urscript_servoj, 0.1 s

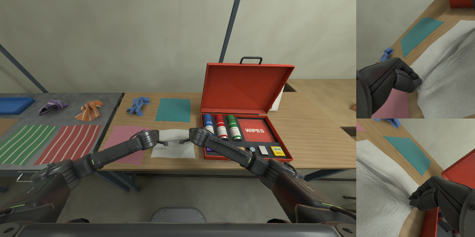R joints 36 30 -64 104 12 -76 64, 498 -77 36, 0 0 -100, 100 3 0, 0, tips 12 34 104, 19 42 105, 4 41 105, -11 38 102, -24 40 92. L joints 36 38 -67 109 14 -74 69, 485 122 33, 0 0 -100, -100 -2 0, 0, tips 18 -39 102, 16 -44 106, 4 -33 102, -10 -39 102, -23 -40 92. Torso joints 774. Base. Head 0 49. Camera 132 0 642, 66 0 -75, 0 -100 0
servoj([0.6231, 0.5214, -1.1231, 1.8177, 0.2074, -1.3182, 1.1106]) # right
rq_move(255) # right
set_thumb([0.012, 0.034, 0.104]) # right
set_index([0.019, 0.042, 0.105]) # right
set_middle([0.004, 0.041, 0.105]) # right
set_ring([-0.011, 0.038, 0.102]) # right
set_little([-0.024, 0.040, 0.092]) # right
servoj([0.6352, 0.6664, -1.1700, 1.9011, 0.2394, -1.2970, 1.1966]) # left
rq_move(255) # left
set_thumb([0.018, -0.039, 0.102]) # left
set_index([0.016, -0.044, 0.106]) # left
set_middle([0.004, -0.033, 0.102]) # left
set_ring([-0.010, -0.039, 0.102]) # left
set_little([-0.023, -0.040, 0.092]) # left
set_torso([0.774])
set_base([0.000, 0.000, 0.0000])
set_head([0.0016, 0.8513])

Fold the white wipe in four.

servoj([0.6320, 0.5274, -1.1141, 1.8418, 0.2213, -1.3423, 1.1042]) # right
set_thumb([0.018, 0.069, 0.083]) # right
set_index([0.015, 0.020, 0.093]) # right
set_middle([0.004, 0.031, 0.099]) # right
set_little([-0.023, 0.041, 0.092]) # right
servoj([0.6463, 0.6713, -1.1602, 1.9211, 0.2566, -1.3184, 1.1884]) # left
set_thumb([0.015, -0.050, 0.095]) # left
set_index([0.016, -0.031, 0.100]) # left
set_middle([0.004, -0.032, 0.102]) # left
set_base([0.000, 0.000, 0.0006])
set_head([0.0037, 0.8503])
